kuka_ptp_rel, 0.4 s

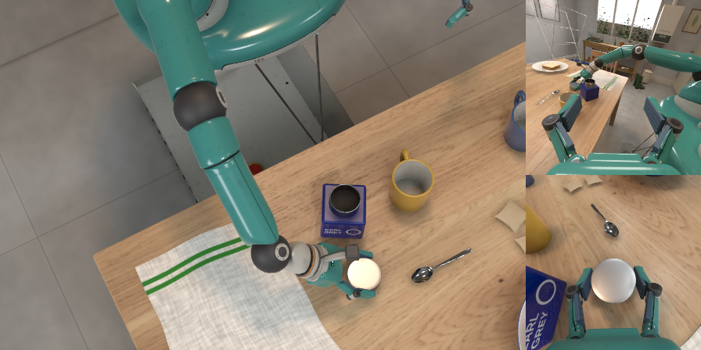R joints 9 78 44 42 48 77, 732 -96 23, 36 70 -62, 89 -46 0, 65. L joints 41 19 126 60 82 33, 389 214 274, 32 -95 -7, -94 -32 13, 96. Torso joints 513. Camera 1104 -481 1656, -37 17 -91, 47 88 -2

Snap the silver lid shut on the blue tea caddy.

R: PTP_REL {A1 -0.46, A2 -3.24, A3 3.44, A4 0.11, A5 -0.42, A6 0.19}
R: GRIP(55.2)
